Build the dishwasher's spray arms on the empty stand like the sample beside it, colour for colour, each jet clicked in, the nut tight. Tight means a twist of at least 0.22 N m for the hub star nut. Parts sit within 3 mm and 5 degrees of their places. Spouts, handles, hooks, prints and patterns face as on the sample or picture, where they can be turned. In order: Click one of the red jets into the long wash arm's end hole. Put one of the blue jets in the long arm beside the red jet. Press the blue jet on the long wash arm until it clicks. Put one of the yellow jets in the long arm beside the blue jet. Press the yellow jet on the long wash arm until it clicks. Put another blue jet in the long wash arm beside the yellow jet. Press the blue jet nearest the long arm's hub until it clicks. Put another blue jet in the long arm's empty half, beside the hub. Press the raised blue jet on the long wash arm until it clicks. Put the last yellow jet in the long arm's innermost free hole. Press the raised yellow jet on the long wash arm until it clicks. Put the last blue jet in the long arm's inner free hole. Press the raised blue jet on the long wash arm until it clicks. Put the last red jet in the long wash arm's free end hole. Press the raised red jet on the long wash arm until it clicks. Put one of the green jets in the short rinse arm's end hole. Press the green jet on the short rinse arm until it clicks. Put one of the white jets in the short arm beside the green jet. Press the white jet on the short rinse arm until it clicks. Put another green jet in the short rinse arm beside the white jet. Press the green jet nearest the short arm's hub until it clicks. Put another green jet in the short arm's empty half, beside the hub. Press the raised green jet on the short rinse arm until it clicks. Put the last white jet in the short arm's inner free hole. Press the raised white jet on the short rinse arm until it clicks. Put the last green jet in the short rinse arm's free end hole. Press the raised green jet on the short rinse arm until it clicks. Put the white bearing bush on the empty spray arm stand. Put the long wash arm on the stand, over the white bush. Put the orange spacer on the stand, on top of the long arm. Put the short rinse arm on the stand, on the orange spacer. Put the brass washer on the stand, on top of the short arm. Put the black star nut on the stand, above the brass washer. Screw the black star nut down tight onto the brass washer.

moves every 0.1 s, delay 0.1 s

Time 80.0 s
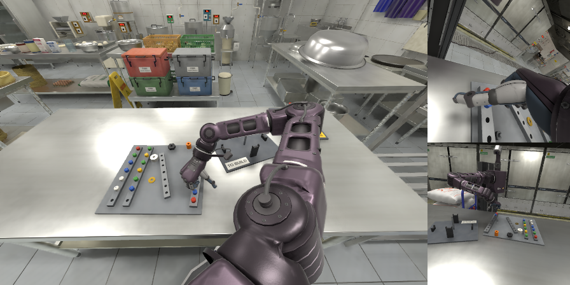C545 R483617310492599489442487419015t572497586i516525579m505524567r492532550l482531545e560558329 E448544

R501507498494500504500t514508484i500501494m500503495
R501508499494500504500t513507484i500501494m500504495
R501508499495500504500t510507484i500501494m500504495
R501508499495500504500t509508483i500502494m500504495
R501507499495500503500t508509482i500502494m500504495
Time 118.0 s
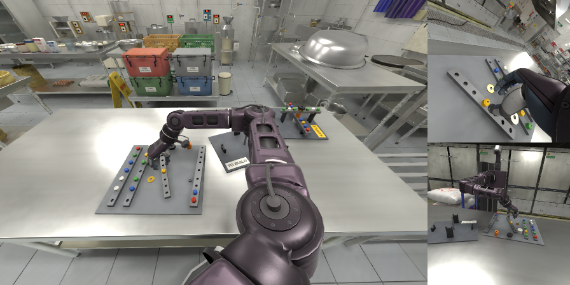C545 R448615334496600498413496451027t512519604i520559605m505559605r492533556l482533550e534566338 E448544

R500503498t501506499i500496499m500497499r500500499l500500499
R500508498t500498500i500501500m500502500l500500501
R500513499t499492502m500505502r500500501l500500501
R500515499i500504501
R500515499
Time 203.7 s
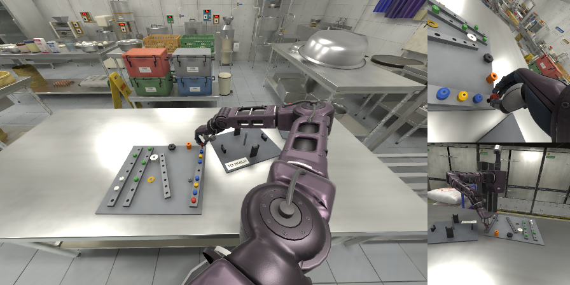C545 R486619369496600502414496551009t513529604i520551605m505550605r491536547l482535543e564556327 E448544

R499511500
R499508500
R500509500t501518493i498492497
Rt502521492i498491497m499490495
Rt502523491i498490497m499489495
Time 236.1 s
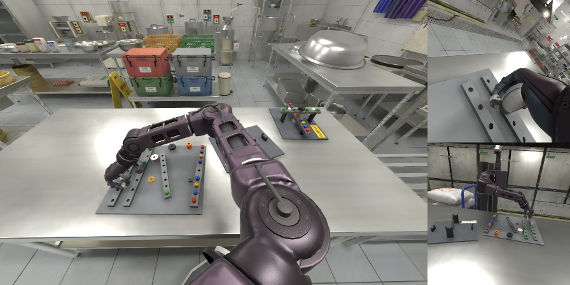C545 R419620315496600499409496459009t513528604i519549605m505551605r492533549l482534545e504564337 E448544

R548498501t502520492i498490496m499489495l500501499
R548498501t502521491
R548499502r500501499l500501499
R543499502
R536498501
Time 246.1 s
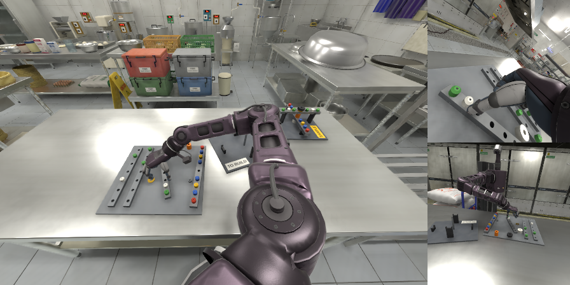C545 R442619327480597490411478460046t532498604i519556605m505557605r491534556l482533550e535564338 E448544

R460503536505500491500t495508500e445500501
R465505530505500492500t499510500e451500497
R473508523504500494500t500511500e458502495
R484510514t500512500
R494511505501501499500t500506499i500498500m500498499
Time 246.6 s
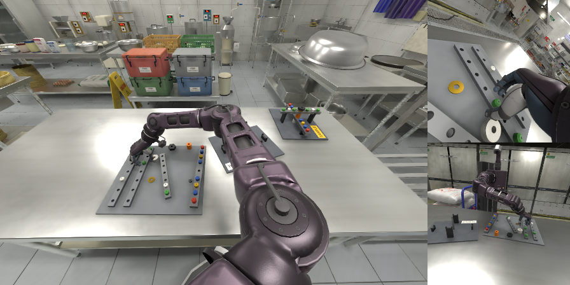C545 R424622344495600497409494458034t513511605i520557605m505558605r491534556l482533550e508565338 E448544

R500508501t501520495i499491497m499490496r500500498l501500498
R500503500501500500500t500506499i500498500m500498499r501500500l501500500
R500500499t501516496i500495498m500495498r500500498l500501498
Rt499494502i501506501m501507502r500500501l500500501
Rt499493502i501505501m500505502
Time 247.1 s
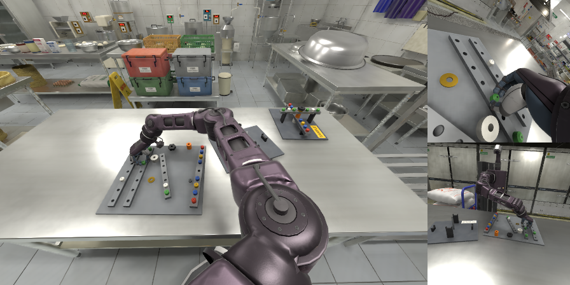C545 R422625346496600498409496459014t513527603i519553604m505553603r492534555l482533549e505567337 E448544

Rt499496501i500502501m500502501
Rt501510497i499495499m500494498r500500499l500500499
Rt502521493i499489497m500489496r500500497l501500498
Rt500503501i500497501m500497501r501500500l501500500
Rt499497501i500502501m500501501r500500501l500500501
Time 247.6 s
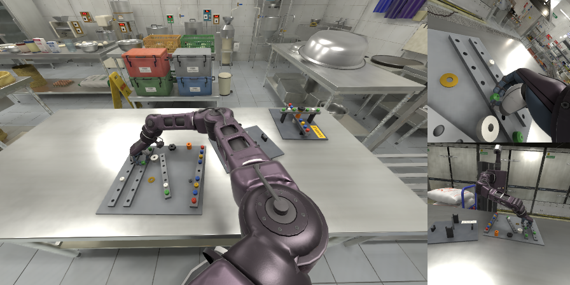C545 R422625346496600498409496459011t513529602i519553604m505553604r491534554l482533549e505567337 E448544

Rt500506498i499498499m499497499r500501500l500501500
Rt502517493i499493497m499493496r500500497l500500498
Rt502519493i499492497m499492496l501500498
Ri499491497m500491496r500500498l501500498
Rr500500498l501500498
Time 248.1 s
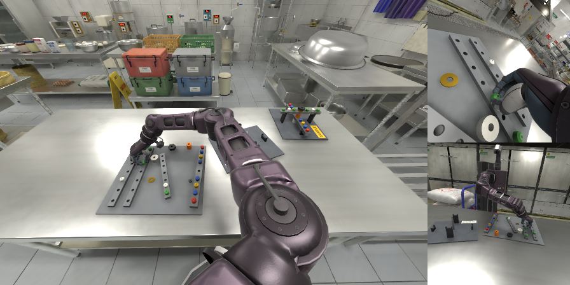C545 R422625346496600498409496459009t513530603i520552604m504552604r492534553l482533548e505567337 E448544

R499498498i499490497m500490497r500500498
R500494498t501517493r500500498l500500498
R501489497r500500498l500500498
R507487494
R514489489t501518493r500501498l500501498
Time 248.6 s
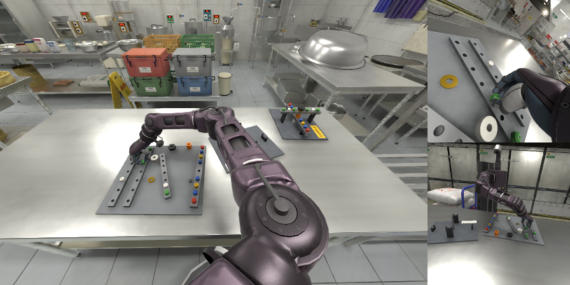C545 R423623346496600498409496459009t513530603i520551604m504552605r492534550l483533545e505566337 E448544

R525493482
R533496475
R537497472e542491502
R539498470m500490495r499501499l500501500e541490500
R537498471
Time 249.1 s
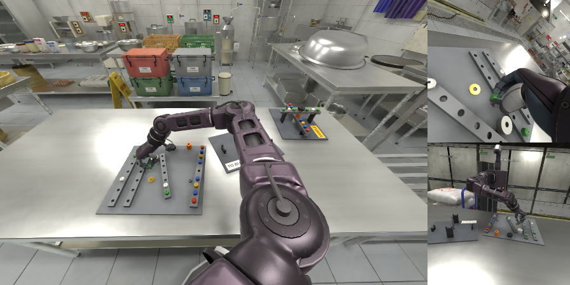C545 R436620336496600499409496459008t513530603i520551604m504552605r492535548l482534543e522562339 E448544

R532498475
R524498482
R515499488
R507500493
hold
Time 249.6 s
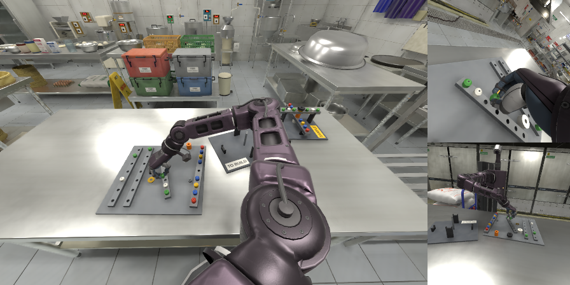C545 R451619326496600499409495459008t513530603i520551604m504551604r491535547l482535543e537559338 E448544

hold
hold
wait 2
R500499500
hold
hold
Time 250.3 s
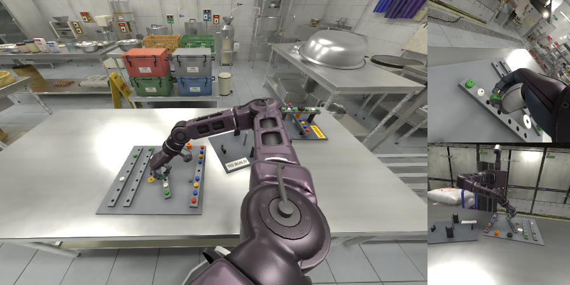C545 R451619325496600498409496459008t513530603i520551604m504551604r491535547l482535543e537559338 E448544

hold
R500506500500500503500
R501512500500500505500
R501513500500500504500
R500510500
R500509499
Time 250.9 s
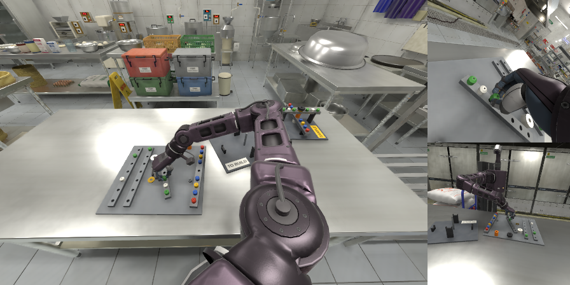C545 R451623326491600498409491459008t513530603i520551604m504551604r491535547l482535543e539561337 E448544

R500509499500500500500
R500508500
hold
R499503499
R500500499
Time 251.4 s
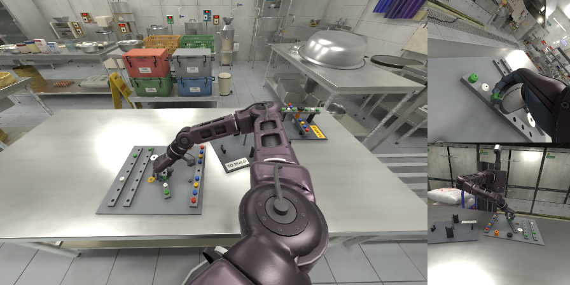C544 R451625326490599498409490459008t513530603i520551604m504551604r491535547l482535543e538562338 E448544

R500500499
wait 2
Rt500509497i499495499m500495498
R499499499t501500500i500499500m500499500
Rt500498500i500502500m500502500
R499498499t500496500i500504500m500504500
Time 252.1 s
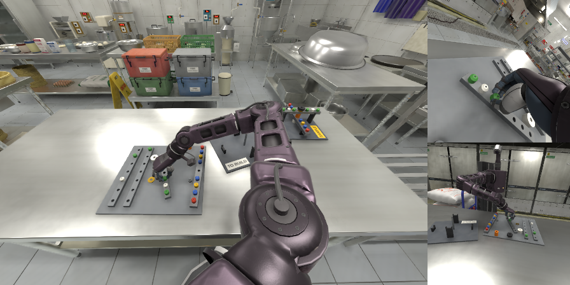C545 R452624326491600498409490459011t513529604i521551605m504552605r491535547l482535543e539562337 E448544

R500495499t499492500i500508500m500508500r500500501l500500501
R500491498t499490500i500509500m500508500r500499504l500499503
R500486498t500493501i500505501m501505501r500499503
R499483499r500499505l501498503
R499485499500500497500l501499503
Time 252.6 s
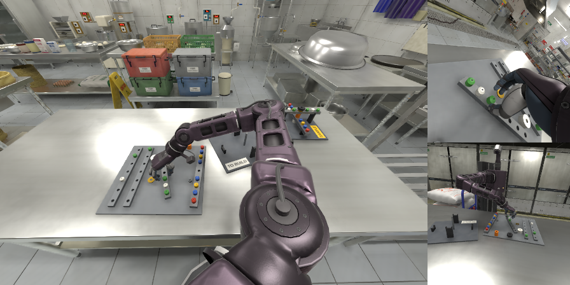C545 R452620326491600498409491459030t513519604i521561605m505561605r491534551l482534546e540561337 E448544

R499488499500500494500i499500500r500500504l501499503
Rr500500502
Rr500500502
Rl500500501
hold
Rt507492500i498494500m498494500r500499496l500499497
Rt508481500i499494499m498493499
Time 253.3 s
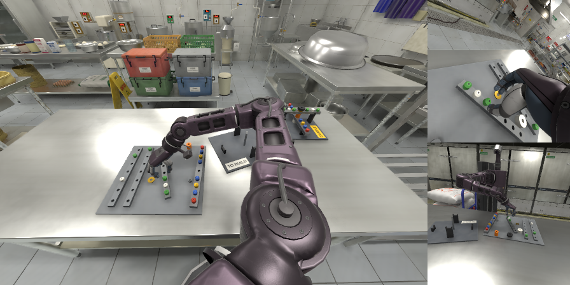C545 R452616326496600498409495459030t513518605i520561606m505561605r492534555l482532550e538559338 E448544

Rt508484501i500490498m499491497r500499496
Rt508488500i500490497m500491496r500498497l500500498
Rt508491499i500490497m500491496
Rt508492498i499491496m500491495r500499498
Rt508494498i499491496m500492495
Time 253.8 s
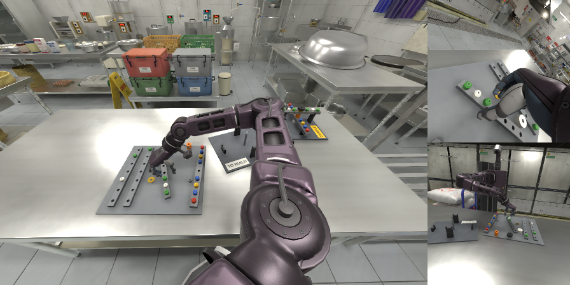C545 R452616326496600498409495459036t525499605i519547603m504548602r492532550l482532546e538559338 E448544

Rt508497498i499491495m500492494l501500500
Rt508499498i499492495m500492494
Rt508500498i499492495m501493494
Rt508500498i499492494m500493494
Rt507500498i499494494m500494493
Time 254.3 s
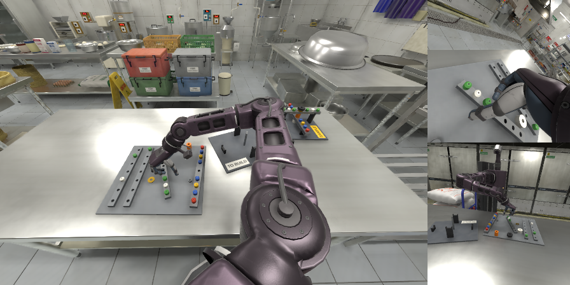C545 R452616326496600498409495459029t537494602i517534596m504536593r492531549l482532545e538559338 E448544

Rt507500498m500494493
Rt519502492i499497493m500490485
R500502498499500502500t520502491i500497493m500492486
R500505498498500504500t519503490i500497493m500495488
R501507498498500506500t518504488i500498493m500500491
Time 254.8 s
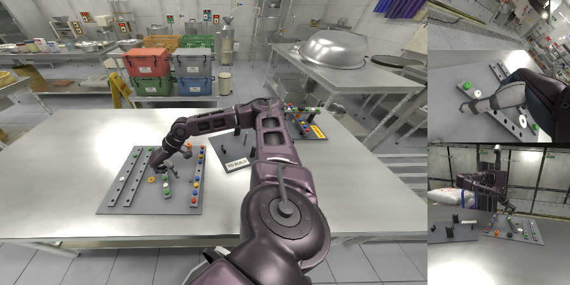C545 R452616326495600497409494459018t558494595i516527585m504524576r492531549l482532545e539559338 E448544

R501507497498500506500t516505488i500499493m500502493
R501507497497500506500t514505488i500500494m500502494
R501508497497500507500t513505488i500500494m500503495
R501508497497500507500t512505488i500501494m500503495
R501508498498500506500t511506486i500501494m500503495
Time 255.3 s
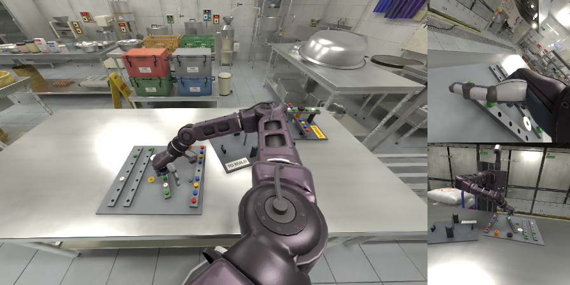C545 R452620325484598492411482459011t582501577i516525575m504525565r492531549l482532545e542562337 E448544

R500508498498500506500t511509482i500501494m500504495
R500508498497501506500t510509481i500501494m500504495
R500507497497500506500t507507484i500502494m500504495
R500505498498500505500t506507485i500502495m500504496
Rt504507485i501503495
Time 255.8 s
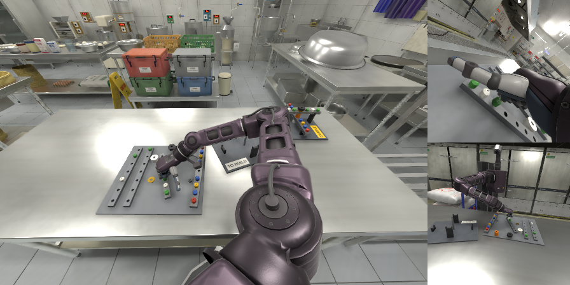C545 R452624324473595487413470461003t599513552i516527565m504531556r492531549l482532545e544565335 E448544

R500501499t503506489i501503495
Ri501503495
Ri500504496
R500500499i500501499l501501500
R500505499i500501499
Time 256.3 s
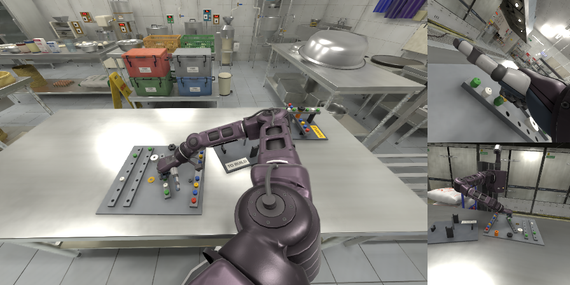C545 R452625323471595487414468461000t603520537i517531557m504534554r492531549l483532545e545566335 E448544

R500510500i500501499
R500510500i500501499l501500500
R500507499i500501499
R500506499i500501499
R500506498e497500501
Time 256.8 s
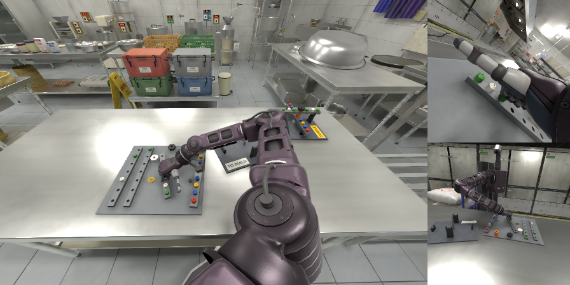C545 R452629324471595486414468461000t603520537i517533556m504534554r492532549l484532545e544568335 E448544

R501507499i500501499l501500501
R501509499
R501511499i500501499
R500509499l501501500
hold
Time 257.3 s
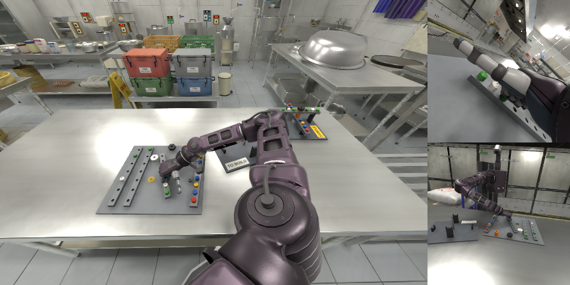C544 R452630324470594487414467461001t603520537i517534554m504534553r492532550l484532546e543568336 E448544

R500508500
hold
Rl501500500
R500507500
R499501499
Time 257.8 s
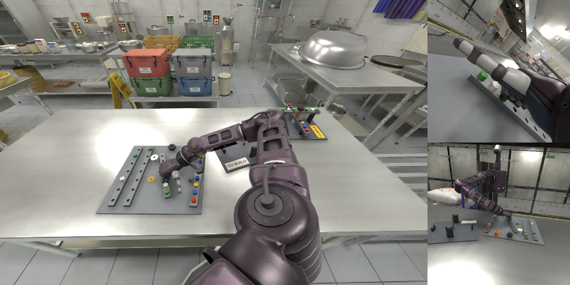C544 R452630324470594487414467461002t603520537i517535554m504535553r492532549l484533545e543568336 E448544

R499492499
R498479499
R499471498
R500480498m500501500
hold
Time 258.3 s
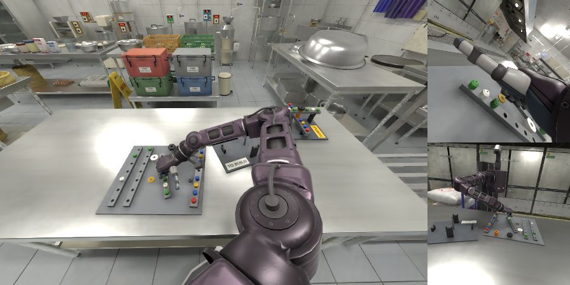C545 R452622323471595487414468461001t603521537i517535554m504534554r492532549l484533545e545565335 E448544

R499499499
R499500499
R499499499t497493513i500496509m500497512r499502506l499500504
R496494502500501500500t483484537i500500533m500509542l498500505
R491489506500503499500t462480552i503523549m501525549r499501505
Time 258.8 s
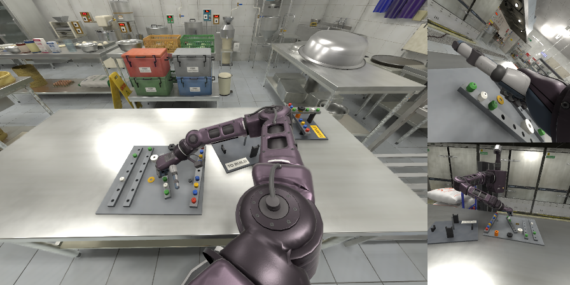C545 R452621323471595487414468461003t602517544i517532559m504532560r492533552l484533547e545564335 E448544

R479491514501507496500t439485551i504528540m501527536
R467497522501511494500t424496534i503524519e469495509
R458501529501513493500e458492510
R455502532502515492500t469508504e452494508
R455502532502516491500t491507499e450493505
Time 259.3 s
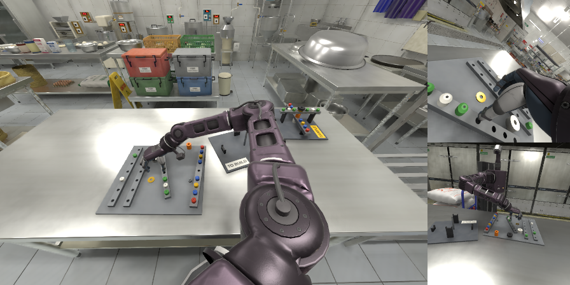C545 R437619335478597492406476476044t517501605i520558605m505558605r491533555l482533550e533562338 E448544

R456503532502516491500t498508499e449493501
R455502532502515492500t500509499e446496497
R456503531502515492500t500513500e443499493
R463505527502513493500t500507500i500497500m500498500e449502490
R471507521502511495500t501522495i499489497m500490496r500501498l500500498e460504488
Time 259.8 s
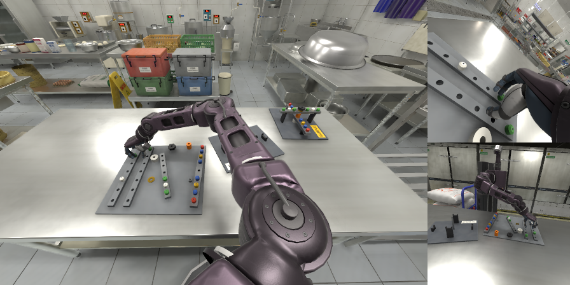C545 R414620352492600499400492502030t513515604i520558605m505558605r491533555l482533550e505559338 E448544

R483510512t500504500i500499500m500499500r500501500l501500500e473506491
R494512504501502499500t501518495i499494498m500494498r500500499l501500499e487509495
R499508500t499494502i501507501m500506502r500500501l500500501
hold
Rt499491502m500506502r500500501
